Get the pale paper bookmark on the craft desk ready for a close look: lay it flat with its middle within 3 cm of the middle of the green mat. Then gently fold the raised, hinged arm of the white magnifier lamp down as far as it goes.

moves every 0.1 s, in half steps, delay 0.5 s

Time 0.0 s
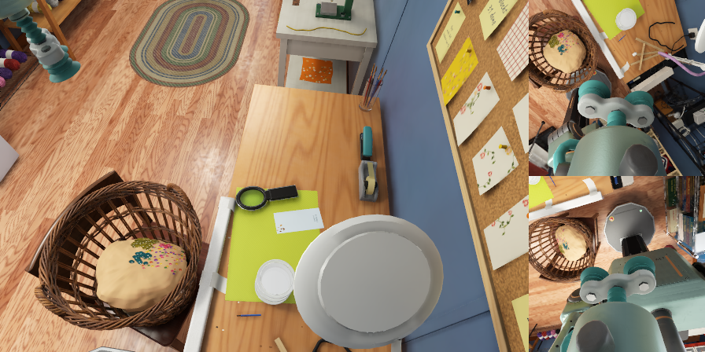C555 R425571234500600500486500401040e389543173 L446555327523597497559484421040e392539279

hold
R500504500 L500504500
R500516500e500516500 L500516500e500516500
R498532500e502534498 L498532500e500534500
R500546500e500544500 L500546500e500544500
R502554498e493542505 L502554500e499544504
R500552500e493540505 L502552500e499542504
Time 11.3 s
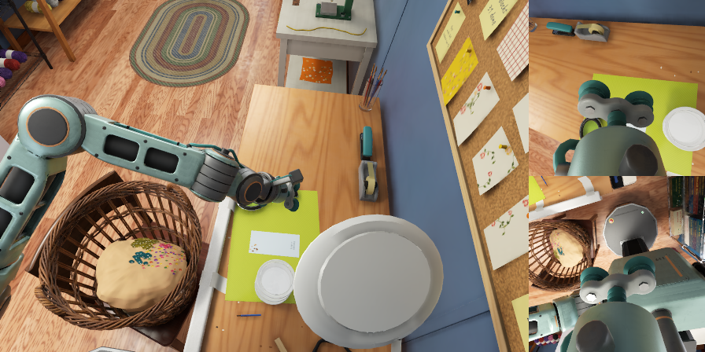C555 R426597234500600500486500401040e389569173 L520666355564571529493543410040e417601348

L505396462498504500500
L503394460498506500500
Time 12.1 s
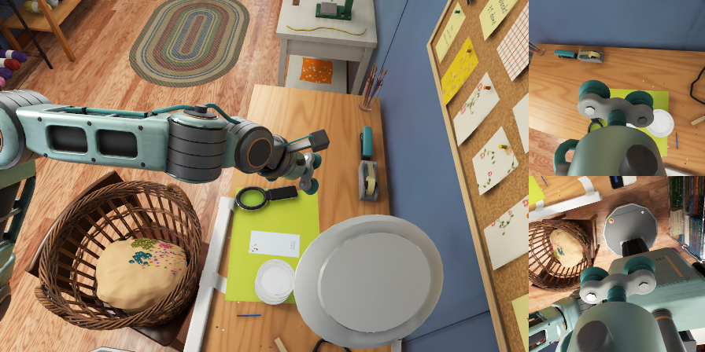C555 R426597234500600500486500401040e389569173 L524622340566572523486542410040e414585331

L497426418499514496500
L501450407498514498500
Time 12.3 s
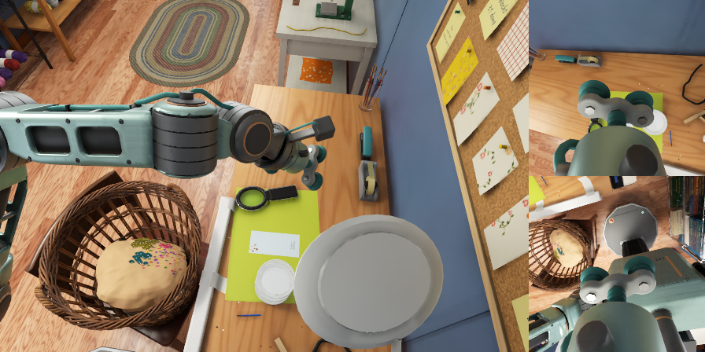C555 R426597234500600500486500401040e389569173 L523611335567572521484541410040e414582326

L507472398500516502500
L515504395501518504500
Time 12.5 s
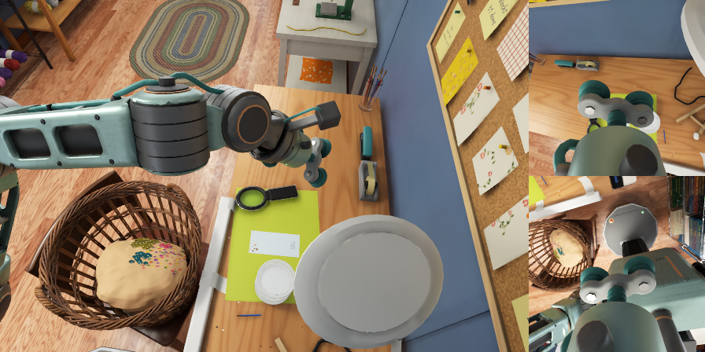C555 R426597234500600500486500401040e389569173 L523601330568571518482540410040e414579321

L519528398502518509500
L521550410502518513500
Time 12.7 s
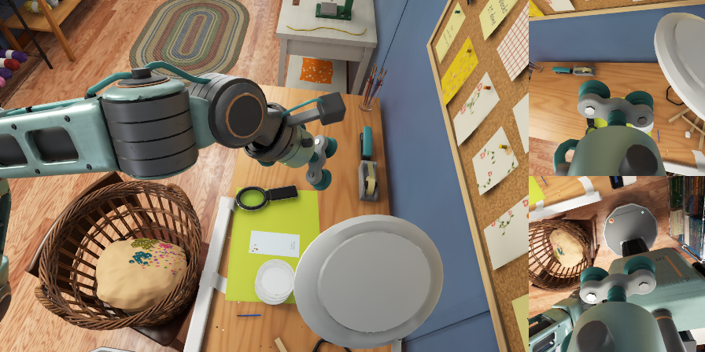C555 R426597234500600500486500401040e389569173 L522592322570570515479540411040e413577315

L520562424501516514500
L517564442501514514500
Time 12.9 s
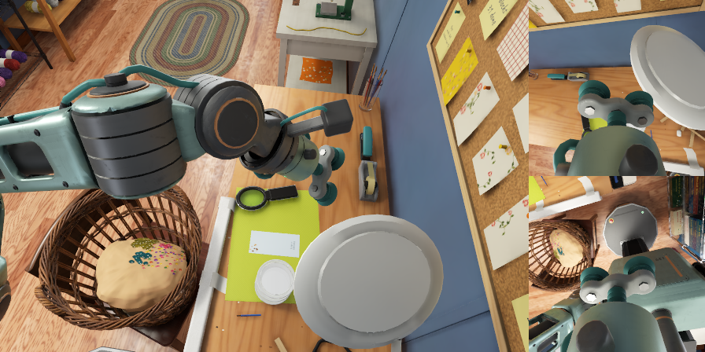C555 R426597234500600500486500401040e389569173 L522588312571570511474540412040e413575310

L514554458502510513500
L509540473500508510500
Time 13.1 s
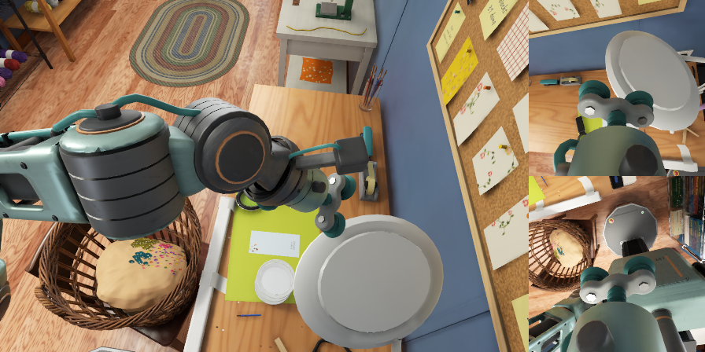C555 R426597234500600500486500401040e389569173 L524589300570571507468540414040e415575305

L505526485
L501512494499502504500
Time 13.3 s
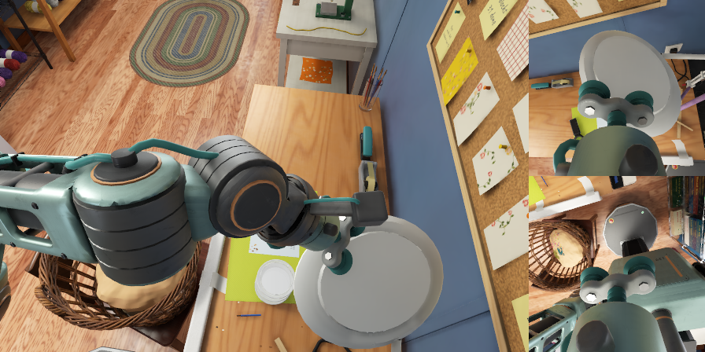C555 R426597234500600500486500401040e389569173 L526595291566575503460539417040e418576301

Le497498495
hold
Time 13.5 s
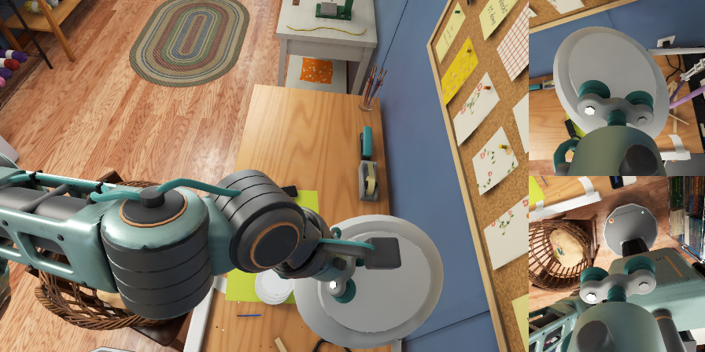C555 R426597234500600500486500401040e389569173 L527601285562578501455537419040e421578298

hold
L499504504500500498500
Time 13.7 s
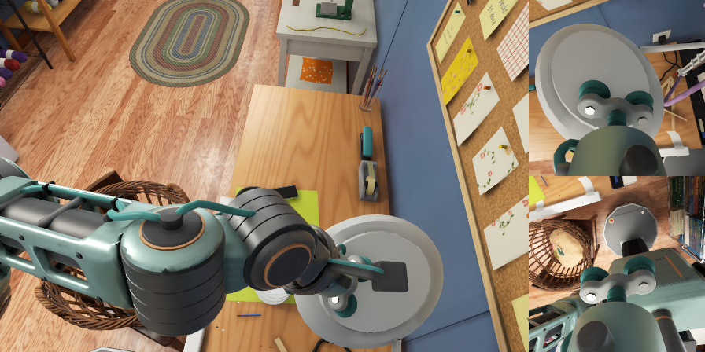C555 R426597234500600500486500401040e389569173 L528605283560580500451536420040e424579297

L500510510499498496500
L502518521499496494500
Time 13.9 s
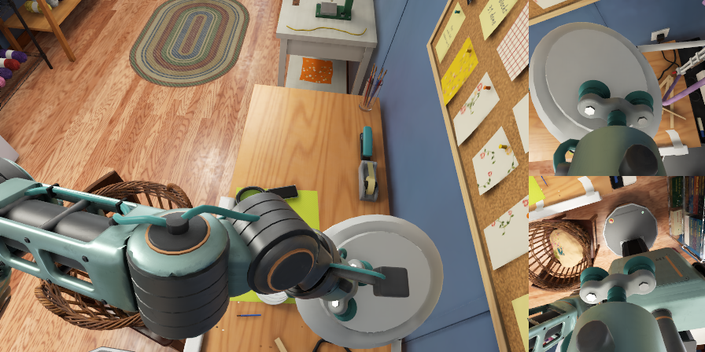C555 R426597234500600500486500401040e389569173 L528606282559581499451535420040e425579297

L501526527499496492500
L503532529499496492500
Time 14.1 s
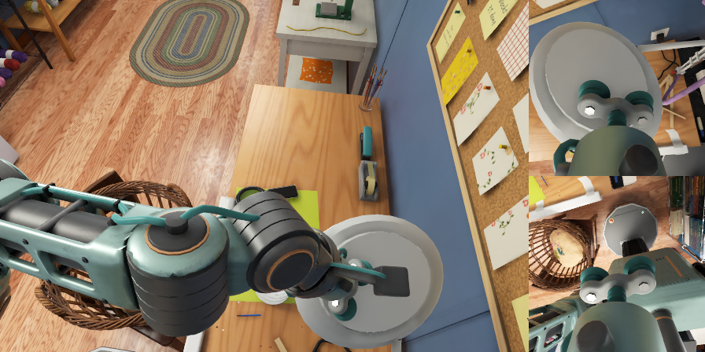C555 R426597234500600500486500401040e389569173 L528606282559581499451535420040e424579296

L503538529499496492500
L504548533499494494500
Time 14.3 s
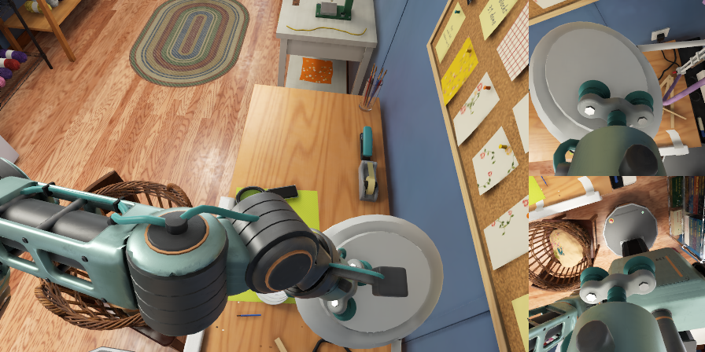C555 R426597234500600500486500401040e389569173 L528607283559580500451536420040e424579297

L506556536501494494500
L506562536501494496500
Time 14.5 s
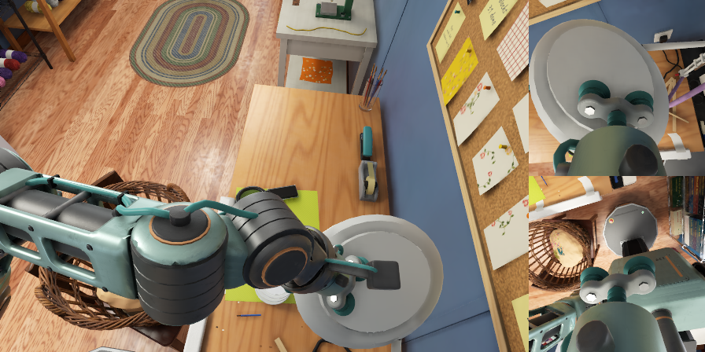C555 R426597234500600500486500401040e389569173 L529609285561579500453537420040e423579300

L504566531
L505568527500496500500
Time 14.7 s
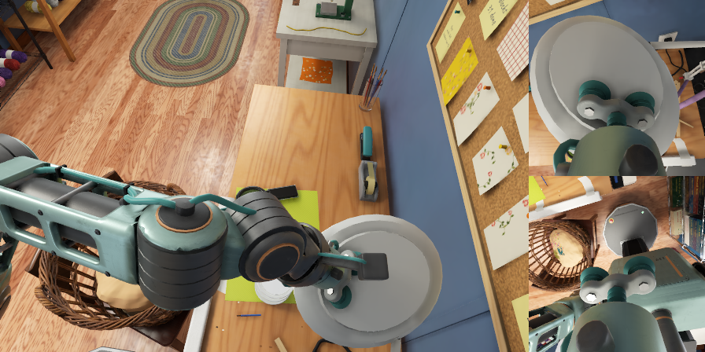C555 R426597234500600500486500401040e389569173 L529612288564577501456538419040e422579305

L505566525
L504566523502496502500
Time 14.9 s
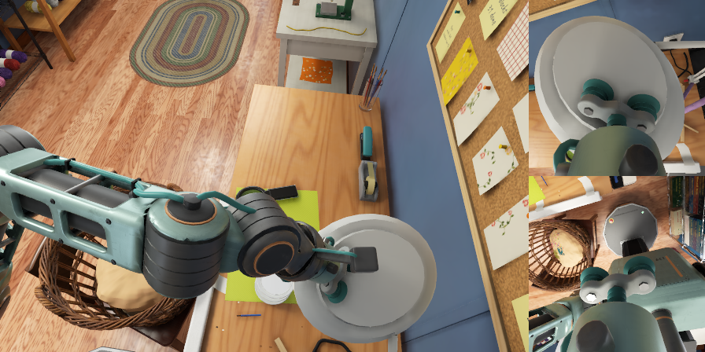C555 R426597234500600500486500401040e389569173 L530617292566575502459539418040e422580309

L504568521501498504500
L503570519501498504500
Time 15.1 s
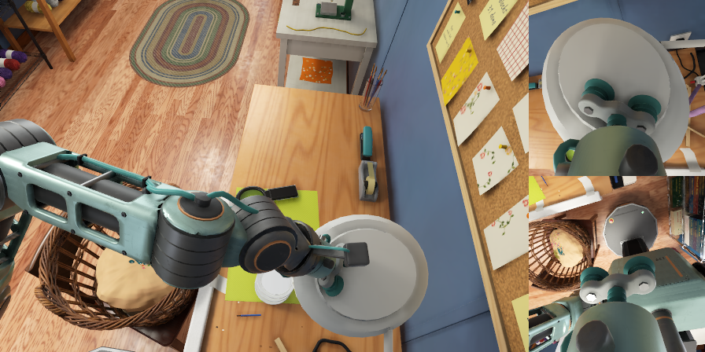C555 R426597234500600500486500401040e389569173 L530623295567574503461539417040e422581313

L503568517499498506500
L501566514499498506500
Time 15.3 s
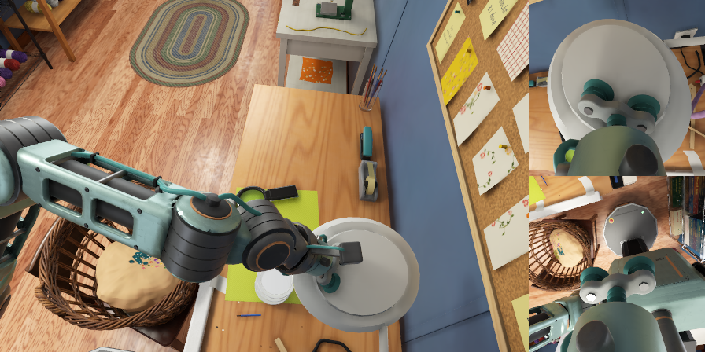C555 R426597234500600500486500401040e389569173 L531630298567574504462539416040e423583317

L502560511501500506500
L501550506501500506500
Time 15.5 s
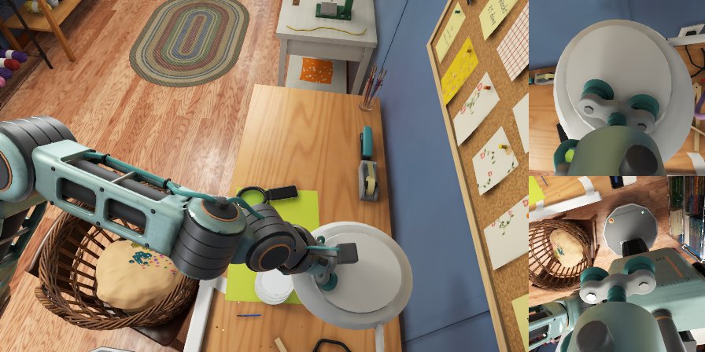C555 R426597234500600500486500401040e389569173 L531636301566575505463539416040e424585319

L501540504501500504500
L499528504501500504500
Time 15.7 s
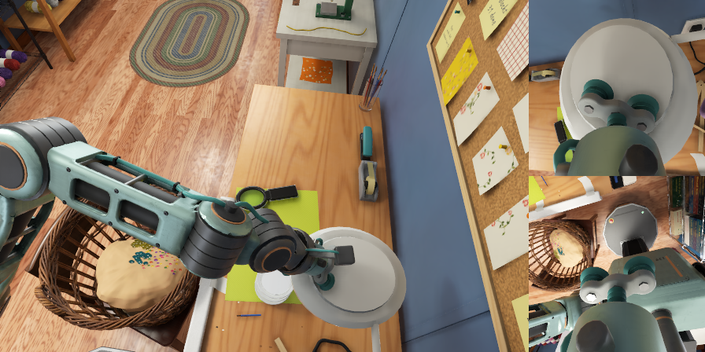C555 R426597234500600500486500401040e389569173 L532643302565576506463539416040e426588321

L500518502
L500510502
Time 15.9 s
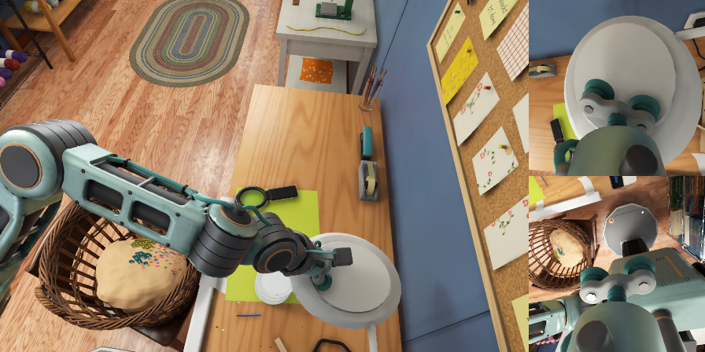C555 R426597234500600500486500401040e389569173 L532649304564577505462537415040e428590323

hold
hold
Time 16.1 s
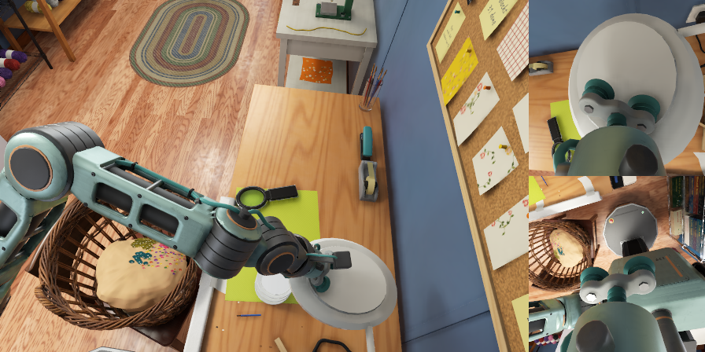C555 R426597234500600500486500401040e389569173 L532654304562578505462536415040e429592323

hold
L502504500
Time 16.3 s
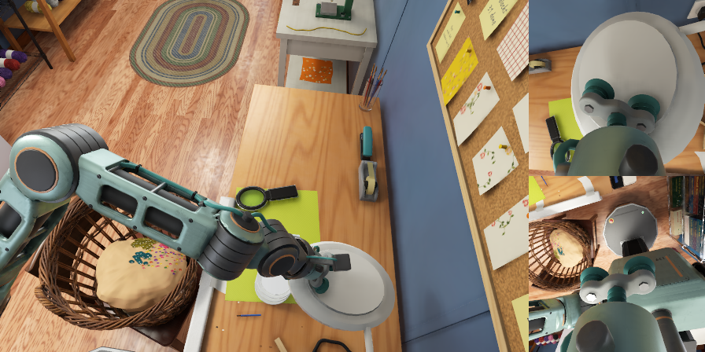C555 R426597234500600500486500401040e389569173 L532656305561579506461536415040e430593323

L502508500
L500512502500502502500
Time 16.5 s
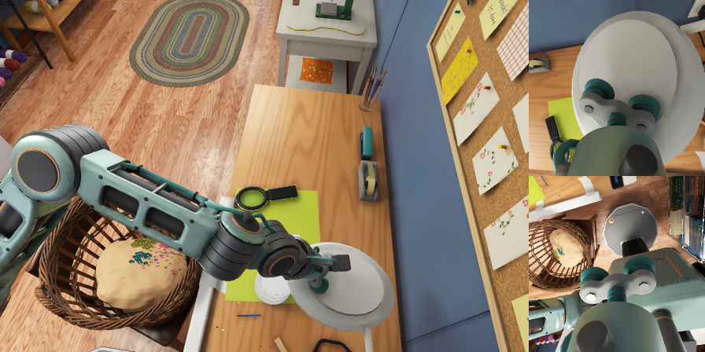C555 R426597234500600500486500401040e389569173 L532657305561579506461536415040e431593323

L500512502
L502512502
L502512500
L500512500502500502500
